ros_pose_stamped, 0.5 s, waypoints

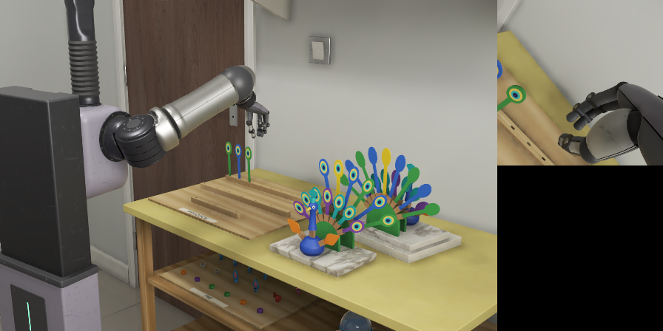R 645 -78 201, 2 -4 -100, 99 -16 3, 14, tips 13 26 104, 20 53 106, 6 53 105, -9 34 55. Base. Camera -975 -1233 660, 78 57 -27, 59 -81 -1
pose: {position: {x: 0.6450, y: -0.0783, z: 0.2005}, orientation: {x: 0.763, y: 0.646, z: -0.005, w: 0.022}}
gripper: {position: 0.0143}
thumb: {thumb_x: 0.0132, thumb_y: 0.0258, thumb_z: 0.1041}
index: {index_x: 0.0196, index_y: 0.0526, index_z: 0.1055}
middle: {middle_x: 0.0056, middle_y: 0.0529, middle_z: 0.1052}
ring: {ring_x: -0.0086, ring_y: 0.0335, ring_z: 0.0554}
base: {forward: 0.0000, left: 0.0000, turn_left: 0.000}

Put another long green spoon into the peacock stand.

pose: {position: {x: 0.6847, y: -0.0185, z: 0.1600}, orientation: {x: 0.769, y: 0.639, z: 0.004, w: 0.009}}
gripper: {position: 0.0145}
thumb: {thumb_x: 0.0132, thumb_y: 0.0257, thumb_z: 0.1041}
middle: {middle_x: 0.0056, middle_y: 0.0530, middle_z: 0.1046}
ring: {ring_x: -0.0086, ring_y: 0.0335, ring_z: 0.0555}
